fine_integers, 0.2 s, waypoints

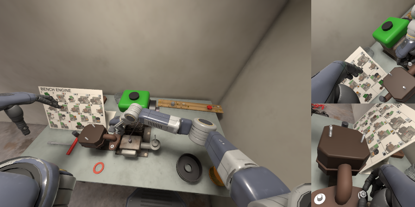R 383 257 107, -23 11 -97, 47 88 -1, 6, tips 16 32 106, 18 62 107, 7 43 68, -10 40 61, -21 40 55. L 298 434 362, 0 0 -100, -98 17 0, 96, tips 15 12 123, 21 -106 124, 4 -106 125, -13 -107 122, -28 -104 102. Base. Head 5 47. Camera 112 8 674, 68 5 -73, 8 -100 0
38348,25685,10693,-7074,-28042,-754,563,1630,3195,10600,1813,6168,10731,665,4349,6822,-962,4004,6069,-2135,3984,5500,29809,43431,36165,20189,-24033,-31,9600,1505,1200,12308,2111,-10567,12423,401,-10620,12530,-1254,-10690,12154,-2815,-10437,10222,0,0,0,805,8207

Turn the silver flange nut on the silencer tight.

38396,25761,10718,-2329,-28746,-250,166,1730,3395,10600,1813,5968,10731,665,4351,7405,-964,4007,6649,-2146,3887,5983,29778,43466,36164,20189,-24032,-3,9600,1501,1197,12309,2112,-10565,12424,401,-10619,12530,-1257,-10691,12154,-2817,-10436,10223,-1,14,-4,804,8209
